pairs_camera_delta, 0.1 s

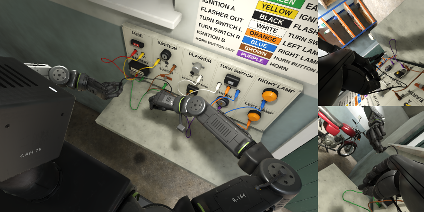R -19 2 813, -39 21 90, -81 -55 -22, 4, tips 11 30 105, 20 45 106, 5 47 106, -9 36 47, -18 35 43. L -153 -74 790, 80 -34 50, -51 -83 25, 7, tips 13 -29 105, 19 -48 106, 6 -48 105, -9 -35 47, -18 -35 43. Base. Camera 868, -1 -54 -84

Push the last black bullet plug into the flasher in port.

R: position x=+1 y=+1 z=+0 rotation rx=+0.1 ry=-0.1 rz=+0.1 grip=-4 thumb thumb_x=+2 thumb_y=+11 thumb_z=-3 index index_x=-1 index_y=-5 index_z=-2 middle middle_x=+0 middle_y=-5 middle_z=-3 ring ring_x=+0 ring_y=-1 ring_z=+0 little little_x=+0 little_y=+0 little_z=+0 | L: position x=+1 y=+0 z=-1 rotation rx=+0.1 ry=-0.1 rz=+0.1 grip=-7 thumb thumb_x=+1 thumb_y=-13 thumb_z=-4 index index_x=-1 index_y=+7 index_z=-2 middle middle_x=-1 middle_y=+6 middle_z=-3 ring ring_x=+0 ring_y=+0 ring_z=+0 little little_x=+0 little_y=+0 little_z=+0 | base forward=+1 left=+37 turn_left=+0.0
